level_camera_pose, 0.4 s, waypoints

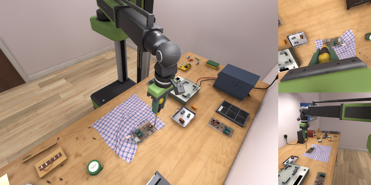R 94 456 369, 0 100 0, -74 0 -67, 33. Camera 646, 2 70 71, 100 -3 0
R524614342500600500426500433033

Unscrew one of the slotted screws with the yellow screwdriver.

R524621342500600500426500433000
